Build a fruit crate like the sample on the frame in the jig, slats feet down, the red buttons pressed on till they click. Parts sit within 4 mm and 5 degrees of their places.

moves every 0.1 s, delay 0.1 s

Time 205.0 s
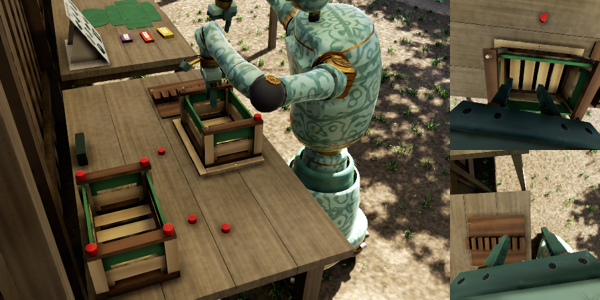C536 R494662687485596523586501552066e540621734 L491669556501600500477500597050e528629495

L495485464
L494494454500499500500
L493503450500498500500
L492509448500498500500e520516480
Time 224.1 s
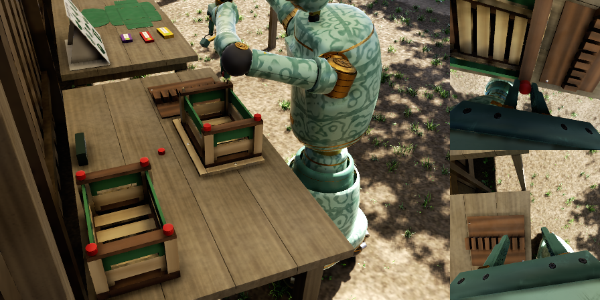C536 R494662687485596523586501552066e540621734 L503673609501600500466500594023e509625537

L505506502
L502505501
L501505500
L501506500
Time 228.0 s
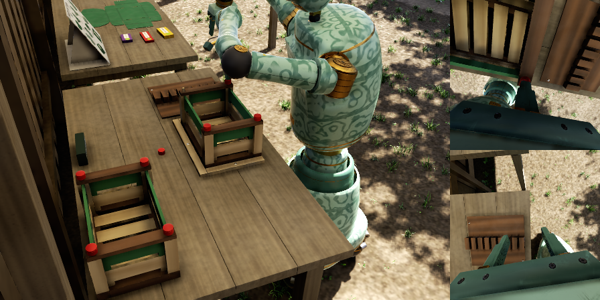C536 R494662687485596523586501552066e540621734 L505676610500600501466499594000e509627537

Le506479499
Le507477502
Le509475505
L499513500e509477507
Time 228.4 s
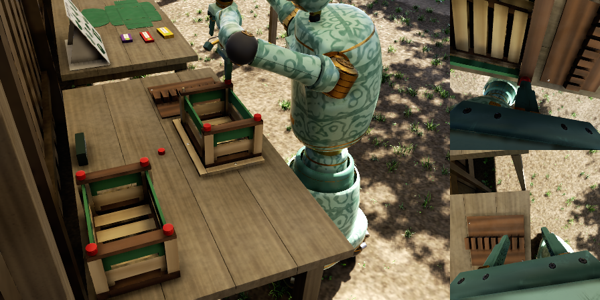C536 R494662687485596523586501552066e540621734 L505676610501600501466499594000e512616537

Le504490505
hold
L500513499500500500500
L500513499
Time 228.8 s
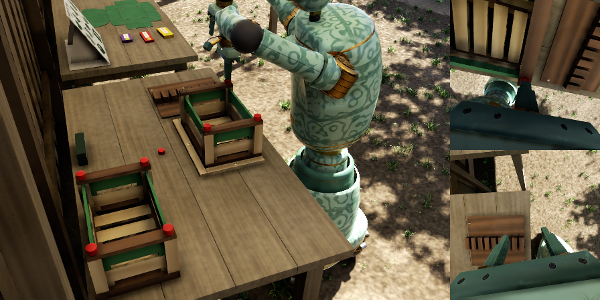C536 R494662687485596523586501552066e540621734 L505676610501600501466500594000e515608539

hold
hold
L499510500500500499500
L498505499500500499540
L495491496500500499540
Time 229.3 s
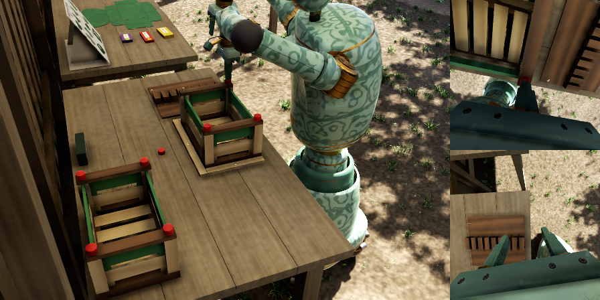C536 R494662687485596523586501552066e540621734 L505676610501600501465499594000e515608539

L490477491500500499540
L480475480500500500511
L470486469
L464500464
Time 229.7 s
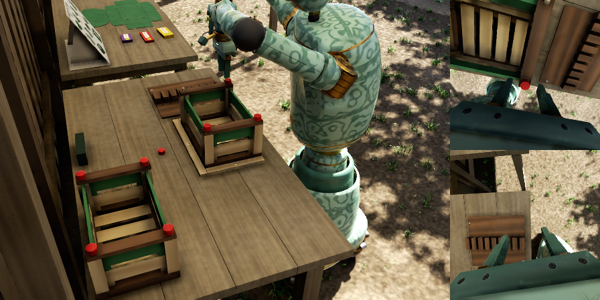C536 R494662687485596523586501552066e540621734 L501670607502600501466500594050e517606535

L462508462
L463512463
L463514463
L464517464
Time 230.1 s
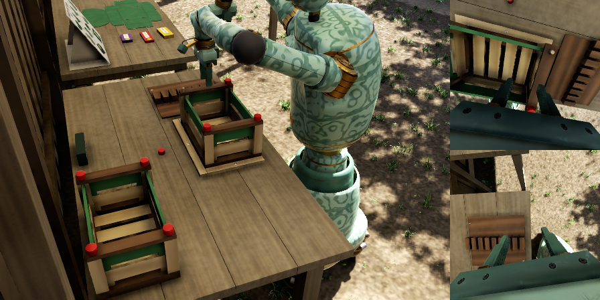C536 R494662687485596523586501552066e540621734 L483671590502600501466500594050e517612525

L465519465
L465521465
L466522465
L466524467
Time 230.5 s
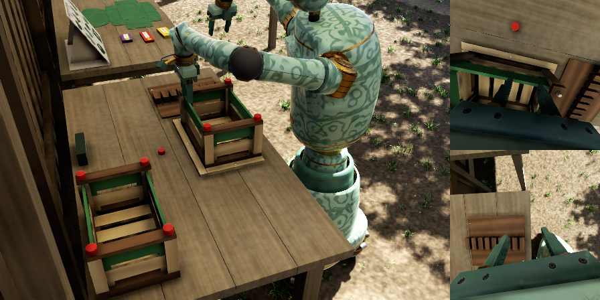C536 R494662687485596523586501552066e540621734 L468679575502600501466500594050e515621520

L467526468
L468530469
L471533471499501501500
L477536478
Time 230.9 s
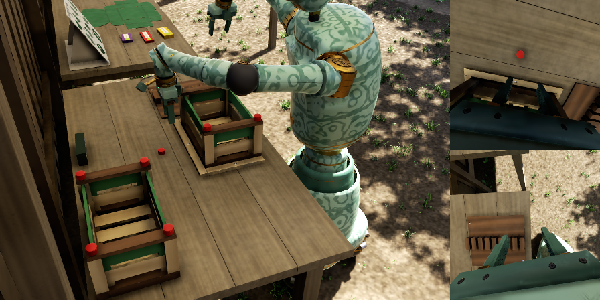C536 R494662687485596523586501552066e540621734 L453691560502600501465499594050e512632519

L483537485
L490531492
L496523498
L499515501
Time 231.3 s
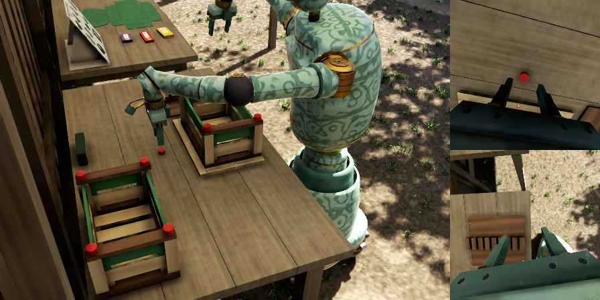C536 R494662687485596523586501552066e540621734 L446705553502600501466500594050e510642523

L500509501
hold
hold
hold
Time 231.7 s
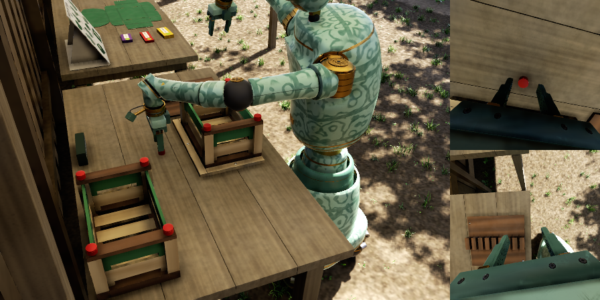C536 R494662687485596523586501552066e540621734 L445711553501600501466500594050e510645523

L504509500
L506519500
L505524500
L502521500
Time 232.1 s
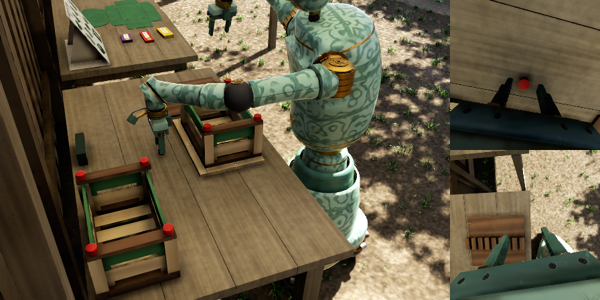C536 R494662687485596523586501552066e540621734 L446715553501600501466500594050e510647522

L501515500
L501513500
hold
L501513500500500499460
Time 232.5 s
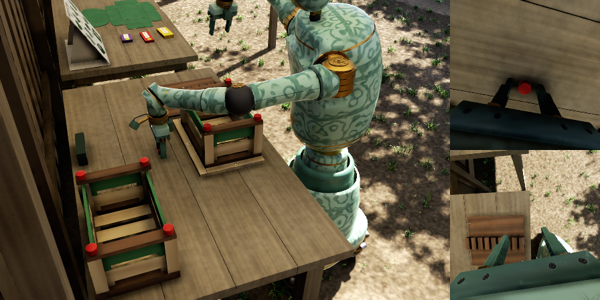C536 R494662687485596523586501552066e540621734 L446719553500600501466499594050e511650523

L501513500500500499460
L501513499500500499467
L500513499
L500512499
L500503499
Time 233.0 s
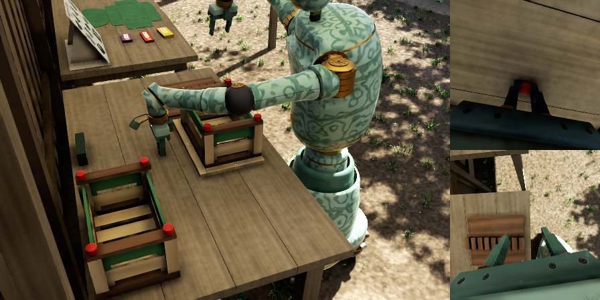C536 R494662687485596523586501552066e540621734 L447719553501600501466499594023e510650523

L500491500500501499500
L501471503500506500500
L503453507500511500500
L506447514500515500500
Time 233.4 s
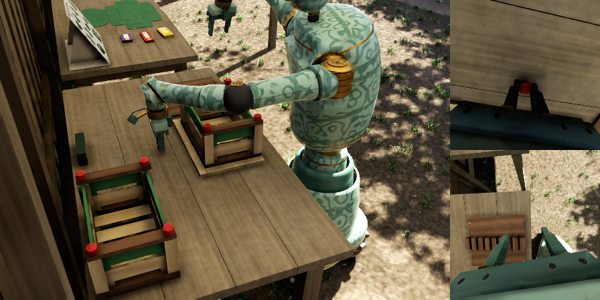C536 R493662687485596523586500552066e540621734 L446711554501600501472499596023e511647521

L508450521500517500500
L510453528500518500500e498474509
L512458533500519499500e498475515
L514462538500519499500
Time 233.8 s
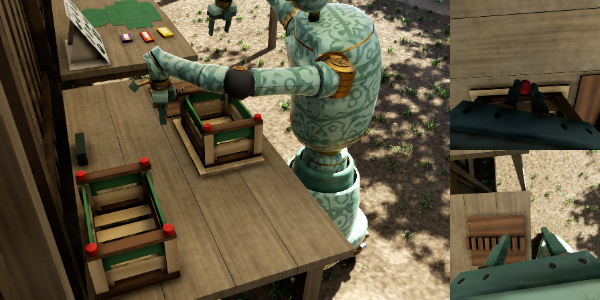C536 R494662687485596523586500552066e540621734 L450690564501600501497499600023e511636523

L515466541500519499500
L515470543501519500500
L515474545501518500500
L515481544500516500500
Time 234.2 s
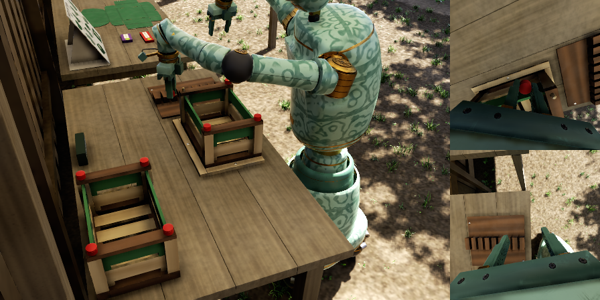C536 R494662687485596523586501552066e540621734 L456677579501600501523499597023e510627531

L514489540500513500500
L510502528500508500500
L506511514500504500500
L502513505
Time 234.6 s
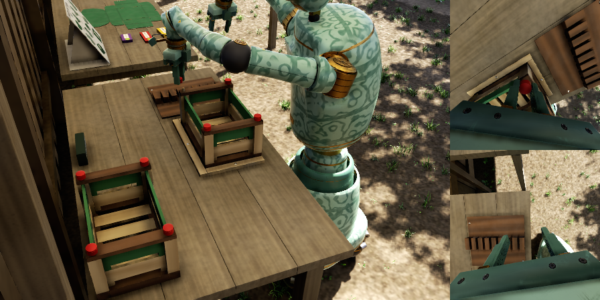C536 R494662687485596523586501552066e540621734 L462673596501600500542500591023e509625542

L501509501501500500500
hold
hold
L500500500
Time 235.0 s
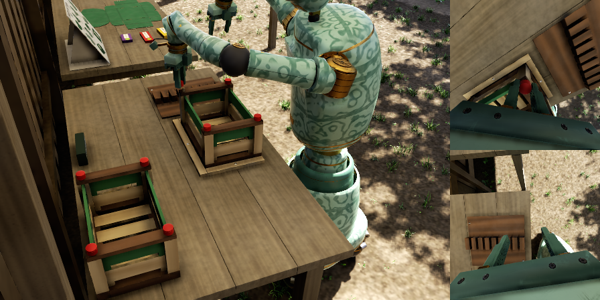C536 R494662687485596523586501552066e540621734 L462676597501600501542499591023e508627542

L500500500
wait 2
L504503498
L508506496
L507507496
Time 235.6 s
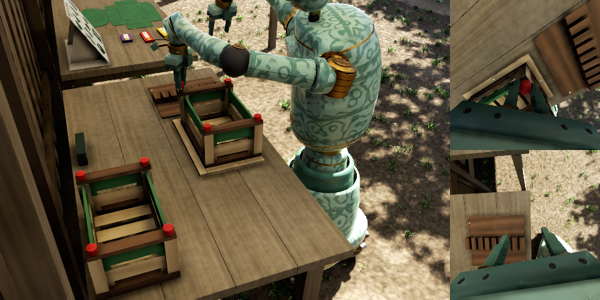C536 R494662687485596523586501552066e540621734 L462677597501600501542499591023e508627541

L505506497
L503508499
L501511499
L501515499
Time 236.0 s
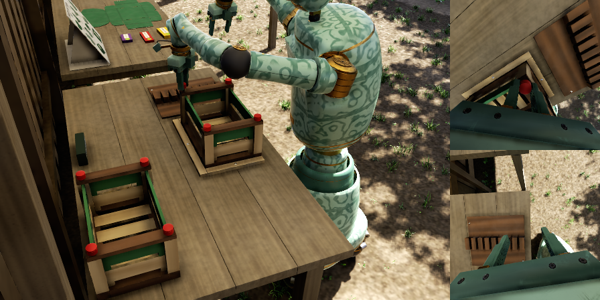C536 R494662687485596523586501552066e540621734 L464678596500600501542499591023e509627538

L501518499
L501518499
hold
hold
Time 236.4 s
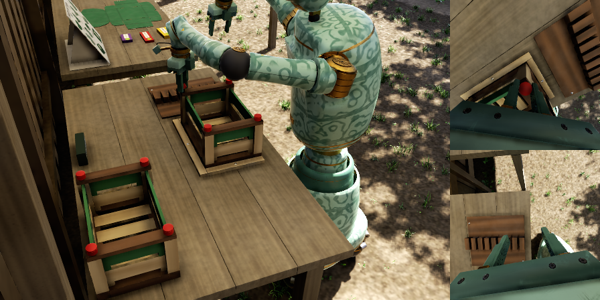C536 R494662687485596523586501552066e540621734 L464680596500600501542499591023e508629538

L502514499
L502516499500500499510
L502516499
hold
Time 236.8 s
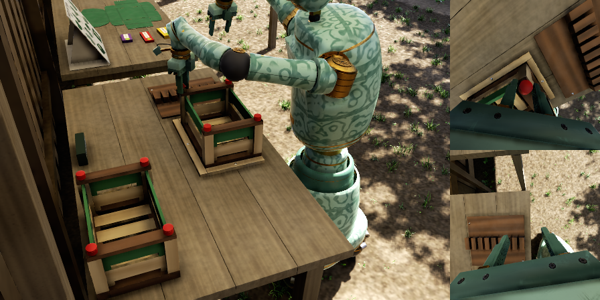C536 R494662687485596523586501552066e540621734 L464681596500600501542499591031e508629538

hold
L502511499
L501504499
L501496499
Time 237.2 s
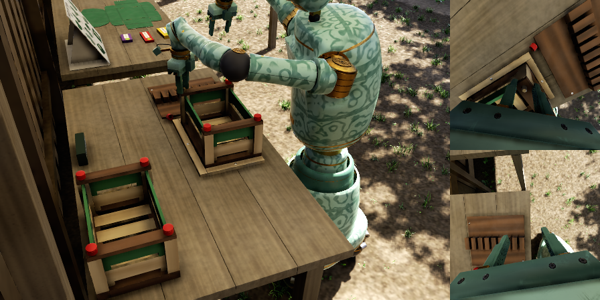C536 R494662687485596523586501552066e540621734 L464681596501600502542498591032e508629538

L500492500
L500491500
hold
hold
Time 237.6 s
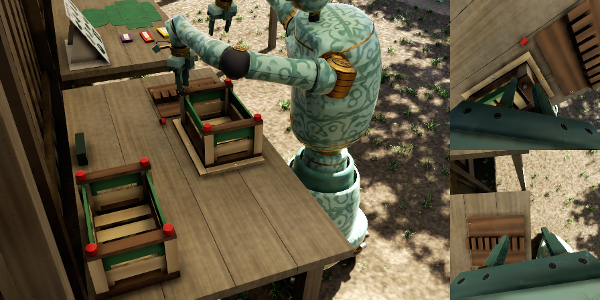C536 R494662687485596523586501552066e540621734 L464678596501600501542499591033e509628538

L500500500500500500467
hold
hold
hold
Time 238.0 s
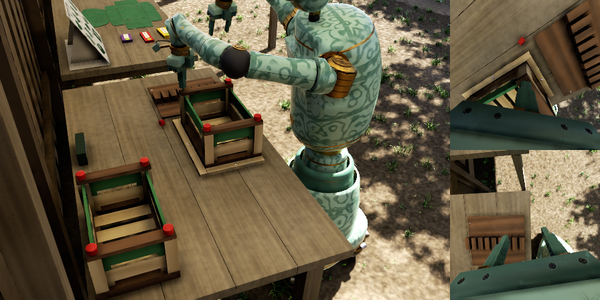C536 R494662687485596523586501552066e540621734 L464678596501600501542499591000e509627539

hold
L501505500
L501508500
L500509500
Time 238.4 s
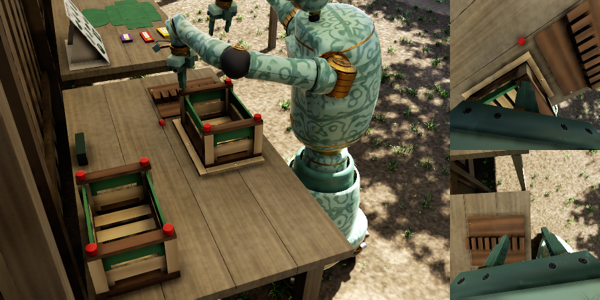C536 R494662687485596523586501552066e540621734 L464678596501600501542499591000e509627539

hold
hold
L500510500
L500511500
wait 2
L500501500
L500491500500500499540
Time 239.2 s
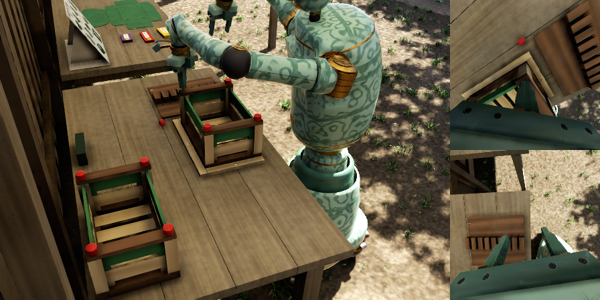C536 R494662687485596523586501552066e540621734 L464678596501600501542499591000e509628539

L500481500500500500540
L502477500500500500540
L502485500500500500529
hold
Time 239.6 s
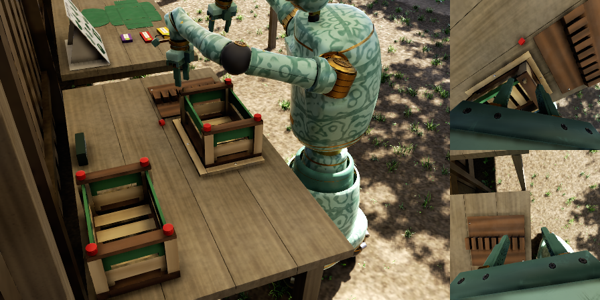C536 R494662687485596523586501552066e540621734 L464672596501600501542499591047e509624540

hold
hold
hold
hold
hold
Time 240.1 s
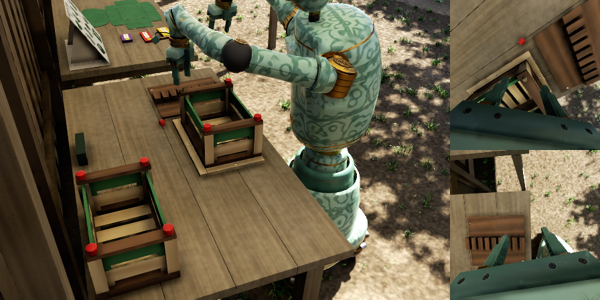C536 R494662687485596523586501552066e540621734 L464671596501600501542499591066e510623540

hold
B500500501
B503503510
B508507525
B512512542
B515516553
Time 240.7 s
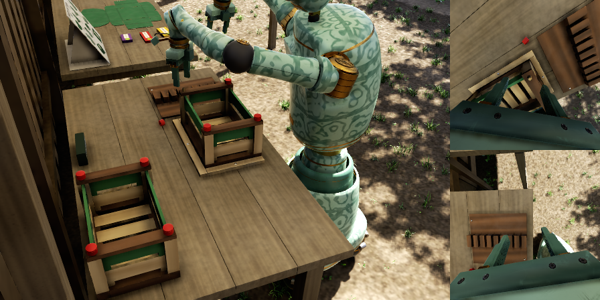C536 R492662684485596523585501553066e534621730 L464670593501600500540499592066e511623535

B517517557
B517516555
B514513546
B509509532
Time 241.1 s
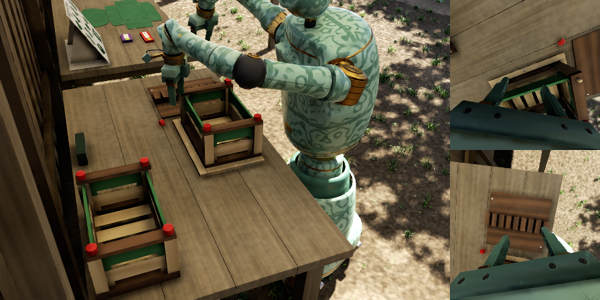C536 R473662653481596520574500568066e509621709 L462671558501600501523499597066e518623513

B504505515
hold
hold
hold
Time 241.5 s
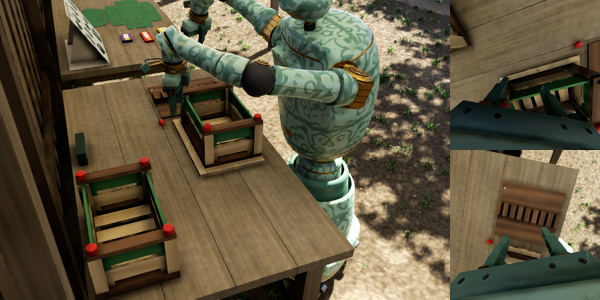C536 R469662643480596519570500572066e501621700 L464670547501600501517499598066e522623505

hold
hold
hold
R498507496499503498472
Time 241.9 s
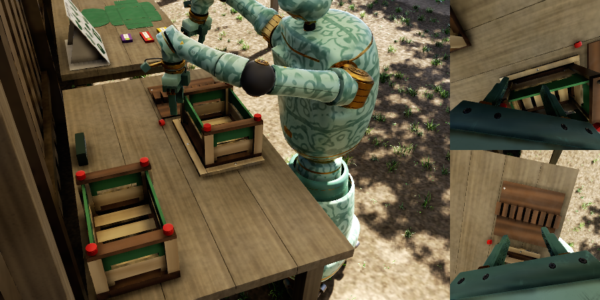C536 R469662643480596519570501572066e501621701 L463671547501600501517499598066e522623505

R495514491497507497500
R495515489496511495500
R496514490494514493500
R497513490493515492500
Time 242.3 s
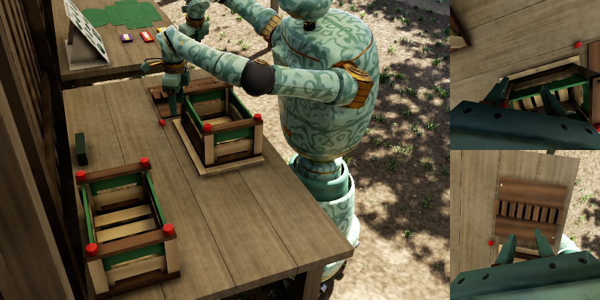C536 R467666641484597517574500567038e498623698 L463671547501600501517499598066e522623505

R497512491492515493500
R497512491492515494500
R497512490492516494500
R497512489491516494500
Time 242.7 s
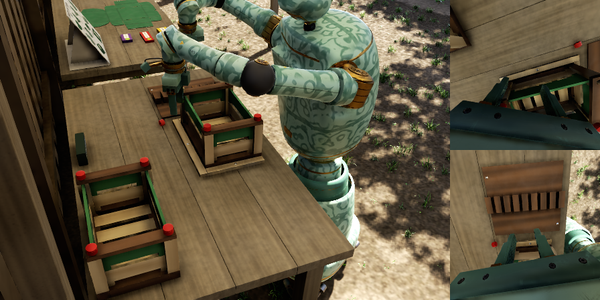C536 R466673636500600508589497546038e495627697 L463671548501600501517499598066e522623505

R496512490491515495500
R496512490491515496500
R496512489490515496500
R495512489490516496500
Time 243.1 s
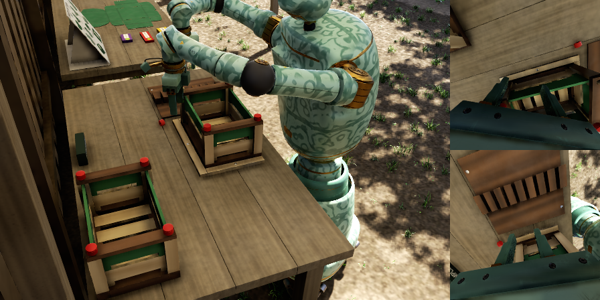C536 R464677632507600496596494527038e494632697 L463671548501600501517499598066e522623505

R494512489490516497500
R494511489489515498500
R495511489489515499500
R494511489489515499500
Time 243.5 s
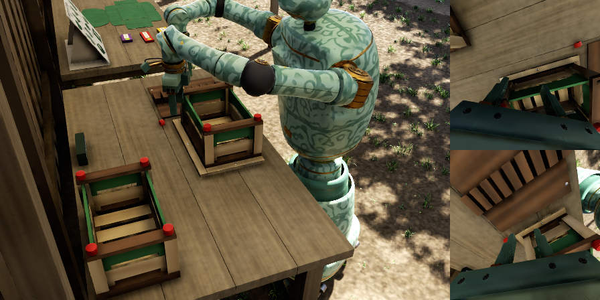C536 R461684626509597476600491502038e496637700 L463671547501600501517499598066e522623505

R493512489489515500500
R493512489489515501500
R493511489489516501500
R492511489489516502500
